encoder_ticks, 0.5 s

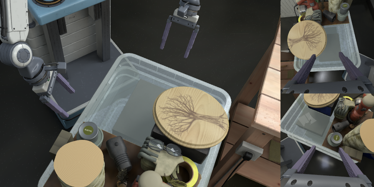R joints 34 32 107 39 45 67, 702 -336 945, 29 34 -89, 76 -64 0, 80. L joints 0 24 117 52 32 79, 721 79 968, 27 -42 -87, -85 -53 0, 80. Torso joints 697. Camera 1211 -491 1807, -40 36 -84, 57 82 8
2432,2409,3266,2494,2563,2813,80,2043,2321,3382,2639,2415,2952,80,697

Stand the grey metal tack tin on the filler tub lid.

done
